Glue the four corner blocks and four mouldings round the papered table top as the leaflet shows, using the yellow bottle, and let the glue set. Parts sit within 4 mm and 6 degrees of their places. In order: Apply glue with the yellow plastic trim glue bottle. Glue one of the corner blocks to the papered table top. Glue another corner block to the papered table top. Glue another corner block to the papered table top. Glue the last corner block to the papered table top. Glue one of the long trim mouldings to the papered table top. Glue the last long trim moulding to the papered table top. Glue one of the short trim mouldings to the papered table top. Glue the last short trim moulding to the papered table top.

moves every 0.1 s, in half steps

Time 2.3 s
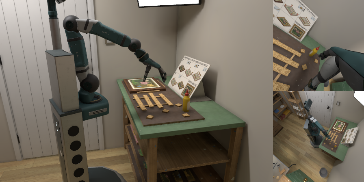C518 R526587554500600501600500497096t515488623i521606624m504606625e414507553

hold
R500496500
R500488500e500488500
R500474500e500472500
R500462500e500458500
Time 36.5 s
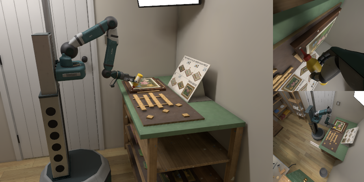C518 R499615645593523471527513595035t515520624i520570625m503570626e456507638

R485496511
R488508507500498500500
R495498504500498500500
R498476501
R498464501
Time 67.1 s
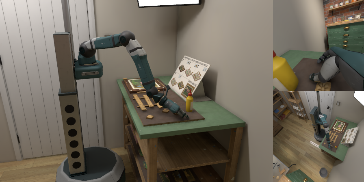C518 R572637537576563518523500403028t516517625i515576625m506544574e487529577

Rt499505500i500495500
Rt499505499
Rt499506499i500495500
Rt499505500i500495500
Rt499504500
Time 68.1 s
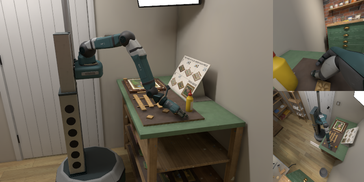C518 R572637537576563518523500403011t516528625i516564626m507544574e487529577

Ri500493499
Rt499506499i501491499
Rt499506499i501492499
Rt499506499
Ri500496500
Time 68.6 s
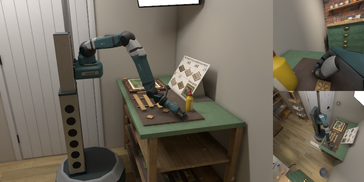C518 R572637537576563518523500403000t517535625i517553625m507544574e487529577

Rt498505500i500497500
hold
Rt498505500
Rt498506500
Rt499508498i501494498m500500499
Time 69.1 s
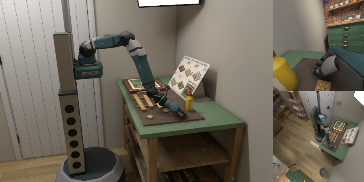C518 R572637537576563518523500403000t517538625i517551626m507544574e487529577

Rt499514495i502488495m500500497
Rt500515494i503486495
Rt500517493i503484494m500500497
R496488500t500513494i502488495
R488464503t499496499i499504500m500500501
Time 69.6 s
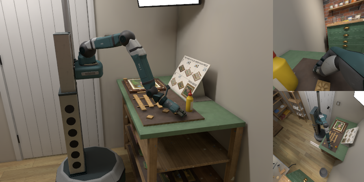C518 R571636537576563518523500403000t516540625i517549625m507544571e487528577

R463446509500502500500t499478500i498524502m500500503
R423446518500504500500t498472500i497531501m500500504
R397458529501504502500t499477500
R391468534501504502500i499514499
R422490530i500504499
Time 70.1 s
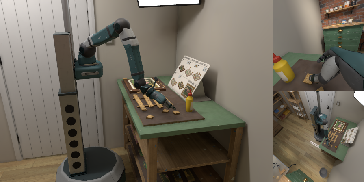C518 R550624542576564514519500402034t515514624i515580626m507544574e480511578

R472518520t500499500
R507530512
R511520506t500501500i500499499
Ri500499500
hold
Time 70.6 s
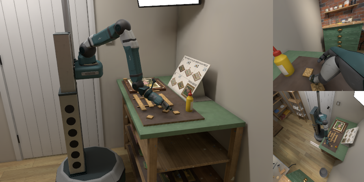C518 R549628545576563515520500402034t515513624i515580625m507544574e481513578

hold
R521508504498496501500
R540518507498494501500
R547528509500494500500
R542532509500496500500
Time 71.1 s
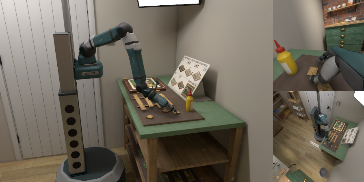C518 R556631546575564517523500403033t515513624i515579626m507544574e483517579

R528532506500496500500
R515528505
R505516502
hold
hold
Rt500505501i500495500
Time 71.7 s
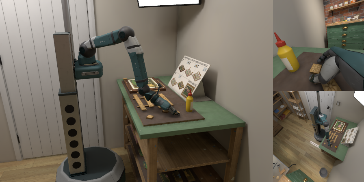C518 R560637547575564519524500403033t515514624i515579626m507544574e486523579

Rt500505500
Ri500495500
Rt499505500i500494500
Rt499504500i500494500
Rt499504500i499494500
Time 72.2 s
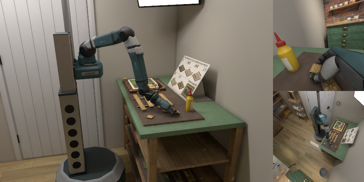C518 R560637547575564519524500403025t516519624i515573626m507544574e486523579

Rt499505500i500494500
Rt499505500i500494500
R500502500t499505500i500492500
Rt499503499i500495498
Rt500509498i501489497m500500497
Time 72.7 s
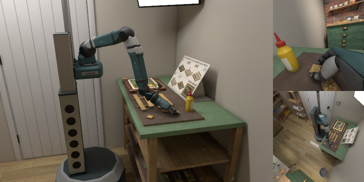C518 R560636547575564519524500403019t515522625i515568627m507544574e486523579

Rt501515496i502484495
Rt501517496m500500497
Rt500518496i502484495m500500497
Rt500515497i502485496m500500497
Rt501517496i503484495m500500497
Rm500500497
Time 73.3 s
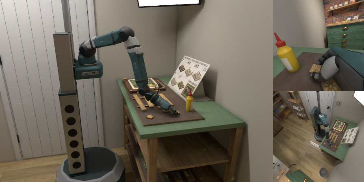C518 R560637547575564519524500403017t516523624i515566625m507544569e486523579

R498498501i502484495m500500497
R492474501t500515497i501485496m500500497
R480446504500502500500t500513497i501487496m500500497
R449430508500504500500t500508498i501492498m500500497
R422432515500506500500t500509498
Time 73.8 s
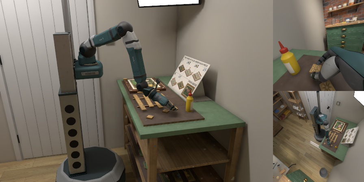C518 R555628548575564518523500403018t516523624i515566625m507544565e482513580

R422446515500506500500t500511498i501490498m500501498
R443462513t500513497i502488497
R471482508500502500500t501514497i502486496
Rt501515497i502485496
R500500500t501510498i502489497
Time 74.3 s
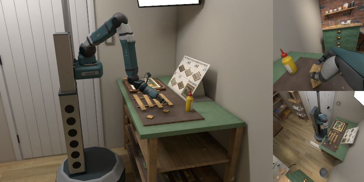C518 R542620550576564516520500402018t515523624i515567625m507545563e476503581

Rt501508499i502492499
hold
Ri501492498m500500501 B500500504
B500500511
B500500520
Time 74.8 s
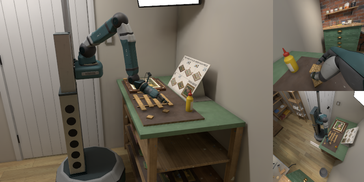C518 R543620551575564516521500402019t515522625i515567626m507545563e477503582

R501500502 B500500529
B500500537
B500500545
B500500552
R501500502 B500500559
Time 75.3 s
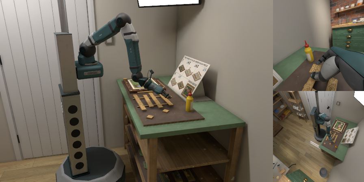C518 R552620575572564528537500407019t515522625i515567626m507545563e481503592

B500500565
B500500571
B500500576
B499500579
R499500503 B499500582
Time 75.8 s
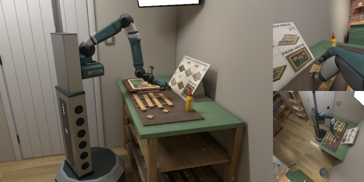C518 R557620615562564546560500420019t515522625i515567626m507545563e484503613

B499500586
B500500588
B500500588
R500498500500500500500 B500500588
B500500588
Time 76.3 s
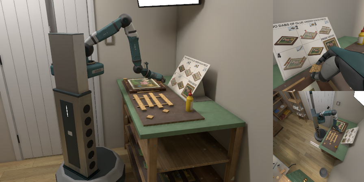C518 R551620658547564561579500439019t515522625i515567626m507545563e481503639

B500500587
B499500584
B499500581
B499500577
R500500500 B500500572
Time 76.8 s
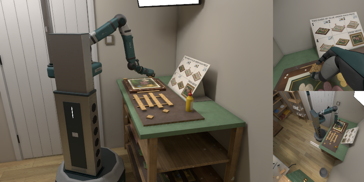C518 R530620703525564573595500468019t515522625i515567626m507545563e471503661

B500500566
B500500561
B500500554
R499500498 B500500546
B500500538
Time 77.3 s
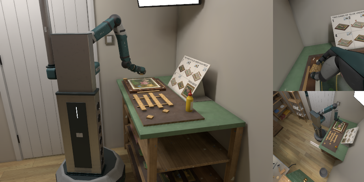C518 R511620727510564576599500487019t515522625i515567626m507545563e460503674

R502500499 B499500530
B500500522
B500500514
R502500499 B499500506
B495500502
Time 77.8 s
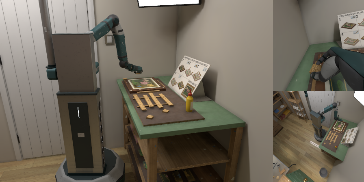C518 R504620732506564577600500492019t515522625i515567626m507545563e456503678

B487500503
B478500507
B469500511
B461500514
B453500516
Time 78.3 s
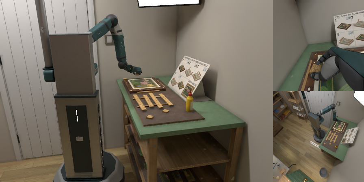C518 R501620721504564577600500495019t515522625i515567626m507545563e455503667

B446499519
B440499521
R497500499 B435499521
B431499521
B428498523
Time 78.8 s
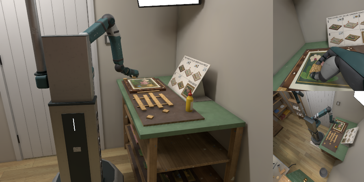C518 R494620695499564577600500502019t515522625i515567626m507545563e451503640

B426498524
B424498523
B425498522
B427498522
B429498521
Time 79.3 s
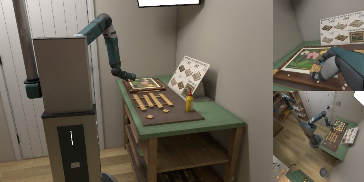C518 R487620665492564577599500510019t515522625i515567626m507545563e450503606

R501500502 B432499519
B438499518
R503500501500500500500 B444499517
B450499516
B457499512
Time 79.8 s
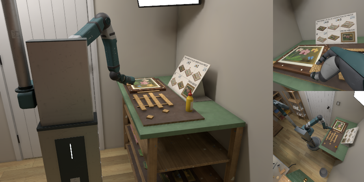C518 R485620640488564576599500516019t515522625i515567626m507545563e451503578

R500500500 B465499510
B474500507
B483500504
B492500502
hold
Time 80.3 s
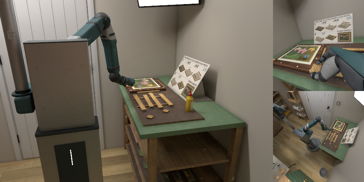C518 R484620632486564576598500518019t515522625i515567626m507545563e452503567

hold
hold
hold
hold
hold
